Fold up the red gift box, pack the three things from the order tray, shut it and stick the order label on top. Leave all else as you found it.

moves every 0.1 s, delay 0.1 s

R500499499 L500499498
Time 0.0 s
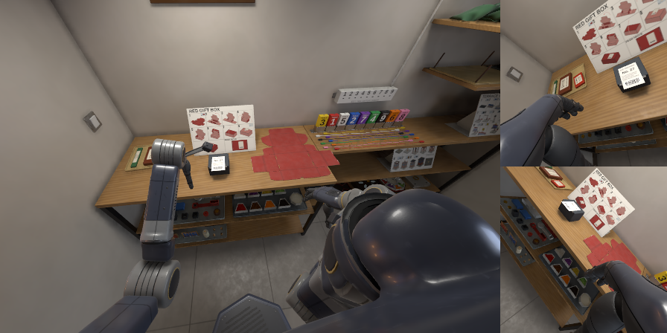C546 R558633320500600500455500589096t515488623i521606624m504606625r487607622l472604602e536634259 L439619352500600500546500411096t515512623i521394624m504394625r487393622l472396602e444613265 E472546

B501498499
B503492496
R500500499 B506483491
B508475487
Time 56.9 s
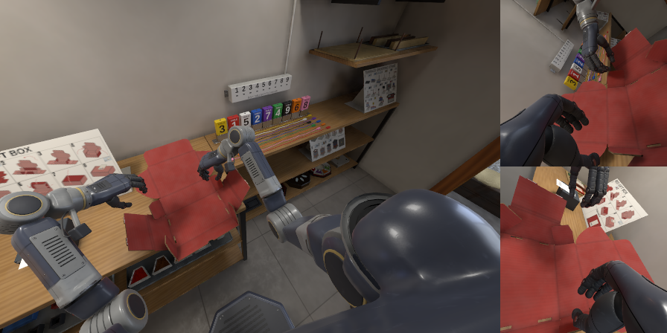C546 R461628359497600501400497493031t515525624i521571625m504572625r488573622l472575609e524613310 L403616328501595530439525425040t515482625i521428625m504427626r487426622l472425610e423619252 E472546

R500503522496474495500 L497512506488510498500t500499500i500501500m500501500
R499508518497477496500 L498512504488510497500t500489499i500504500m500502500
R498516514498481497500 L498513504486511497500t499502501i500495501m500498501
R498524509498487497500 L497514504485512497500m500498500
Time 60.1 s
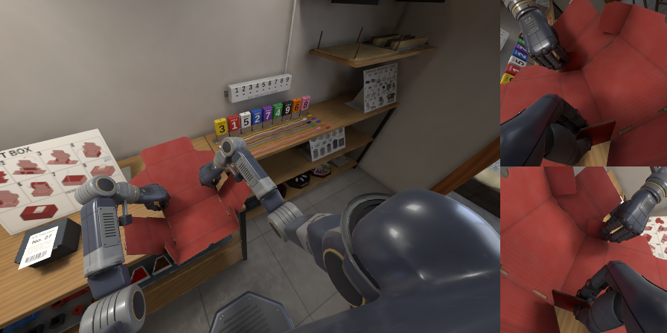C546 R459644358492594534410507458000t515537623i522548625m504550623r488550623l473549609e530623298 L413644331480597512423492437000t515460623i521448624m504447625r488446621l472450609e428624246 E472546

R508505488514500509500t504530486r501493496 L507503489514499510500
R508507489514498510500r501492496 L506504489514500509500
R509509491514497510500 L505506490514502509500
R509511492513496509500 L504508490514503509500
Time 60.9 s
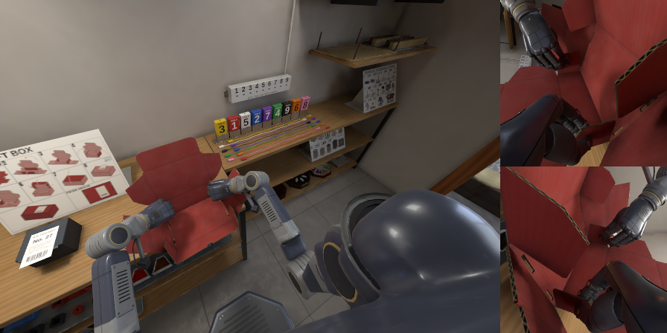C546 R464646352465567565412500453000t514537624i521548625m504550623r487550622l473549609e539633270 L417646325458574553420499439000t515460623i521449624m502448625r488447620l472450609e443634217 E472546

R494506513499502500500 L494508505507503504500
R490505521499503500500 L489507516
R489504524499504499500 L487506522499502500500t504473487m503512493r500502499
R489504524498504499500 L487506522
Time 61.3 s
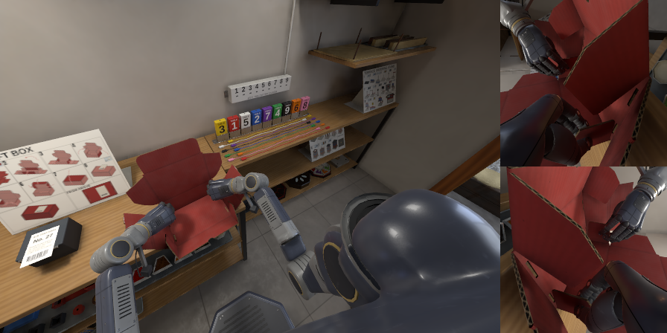C546 R461647358466566567411500455000t514537624i521548625m504550623r487550622l473549609e537632276 L414647328457566562418500443000t514460623i521449624m502448625r488447621l472450609e442634219 E472546

R489504524498504500500 L487506520499502499500
R490504521 L487506520499502499500t503473487m498511494
R495504513 L487507521499502500500
L489507518499502500500
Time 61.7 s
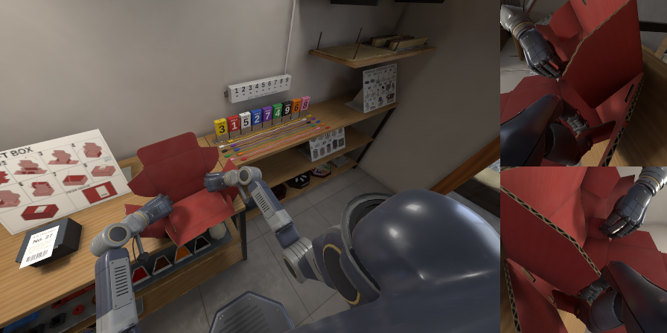C546 R457647366469566568409500458000t514537624i521548625m504550623r487550622l473549609e535631283 L410647337459566563416500446000t514461623i521449624m506448625r487447621l472450609e437632228 E472546

R500504502t505530486i497480490r502494497 L493506510
hold
R500504500
Ri497480490r501495498
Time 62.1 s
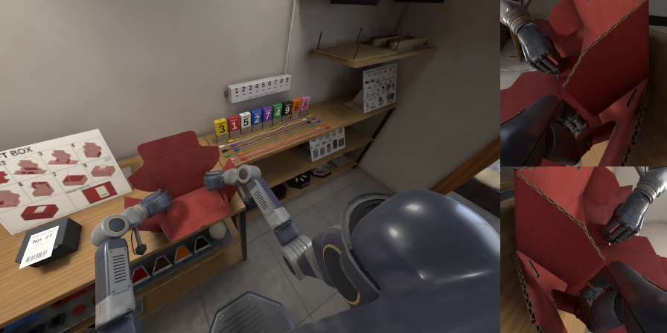C546 R457647367469566568409500458000t515537624i522548625m504550623r488549622l473549609e535630283 L408647341460566564415500447000t514461623i521449624m505448625r487447620l472450609e435631230 E472546

R500500500500500500500
hold
hold
hold
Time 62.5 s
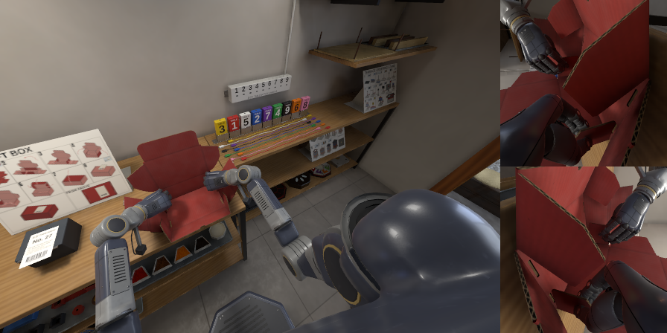C546 R457647366468565569409500458000t515537624i521548625m504550623r488550622l473549609e535631283 L408647341460566564415500447000t514461623i521449624m505448625r487447620l472450609e435631230 E472546

Rt503523491i498485493m500497498r500496498 L499508499
Rt501508497i499495498m500499499r500499499 L500510498t505474488m500512494r501503499
Rt500499500i500501500m500501500r500501500l500501500 L500512498
Rt500498499i500502500m500502500r500502500l500503500 L500513498
Rt500497500i500504501m500504501r500503500l500504500 L500514498
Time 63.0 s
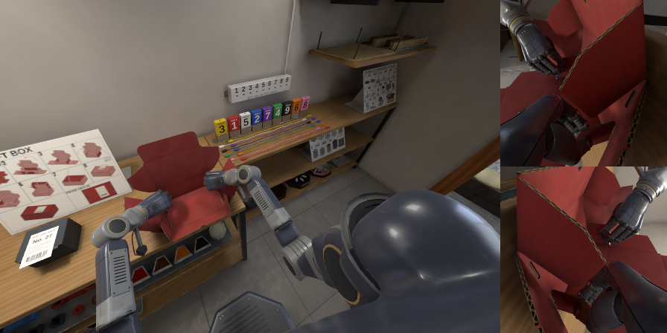C546 R457647366469566569409500458001t515534624i521550625m504551623r488551622l473550609e535631283 L408648340460565564415500447000t514461623i521449624m503449625r488447620l472450609e436632229 E472546

Rt500497499i500504500m500505500r500504500l500505500 L500513498
Rt500490500i500515501m500512501r501517500l500515500 L500514498
R500497499t500492501i500514501m500511502r500514500l500513500 L500515497
R502486495499501499500t500496501i500511500m500509502r500508500l500509500 L500515497t506471485i499514493m502508496r500501500
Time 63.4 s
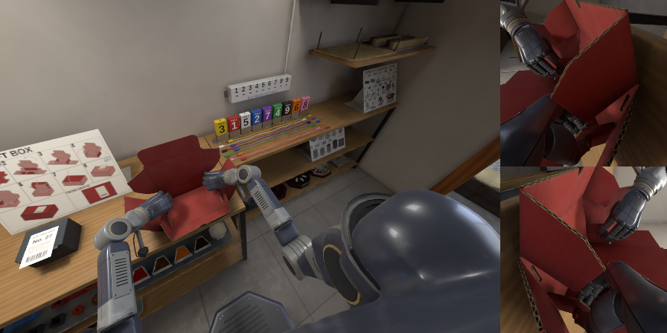C546 R457647366469566568409500458017t515528623i521559626m504560624r488561622l472560609e535631283 L409649340459565565415500447000t512461623i521449624m502449625r488448620l472450609e436632228 E472546

R505474490498501499500t500503501i500502499m500502501l500504500
R505466487497501500500
R503464488493502501500l500501500
R495469490482505504500 L500514498
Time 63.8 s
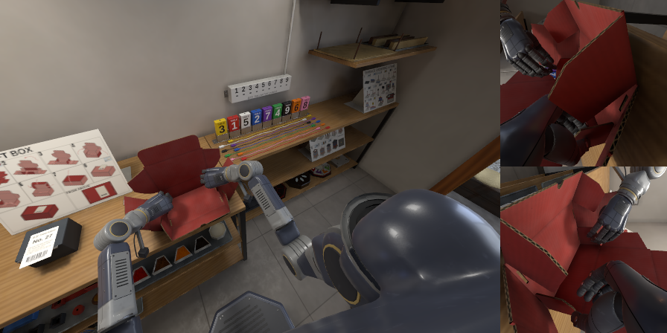C546 R459635362470568566408498460021t515528625i521564625m504564625r488565622l472567609e535630285 L409649340459564565415500447000t511460622i520448624m503448625r488447621l472450609e436632228 E472546

R488476492472507506500
R484480494467508506500
R484482495466509506500
R485483495466509507500
